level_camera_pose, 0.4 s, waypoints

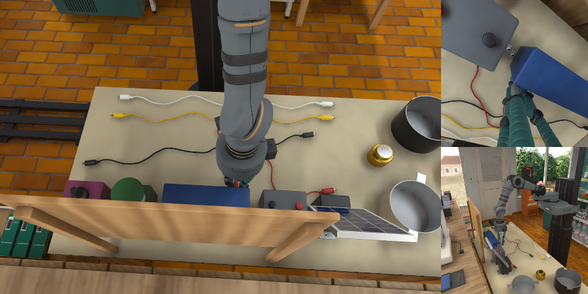R 42 723 251, 0 100 -4, -35 -4 -94, 20. Base. Camera 776, 0 90 44, 100 0 0
R510681313500600496465496406020 B500500500

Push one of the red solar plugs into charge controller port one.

R510681313500600496465496406035
